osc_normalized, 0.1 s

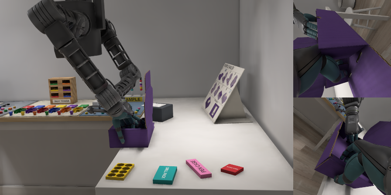R 287 -411 38, 17 7 -98, 9 99 9, 51, tips 15 13 124, 21 79 125, 4 79 125, -12 79 122. L 330 -219 21, 77 10 -63, -10 99 5, 0, tips 16 -35 122, 21 -48 125, 5 -45 123, -12 -43 120. Base. Camera 565 -1689 422, -14 98 -17, 99 13 -5

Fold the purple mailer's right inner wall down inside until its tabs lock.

[0.000, 0.000, 0.000, 0.000, 0.000, 0.000, 0.01, 0.001, 0.008, 0.000, 0.000, 0.000, 0.000, 0.000, 0.000, 0.000, 0.000, 0.000, 0.000, 0.000, 0.000, 0.000, 0.000, 0.000, 0.000, 1.00, 0.000, 0.000, 0.000, 0.000, 0.000, 0.000, 0.000, 0.000, 0.000, 0.000, 0.000, 0.000, 0.000, 0.000, 0.000]
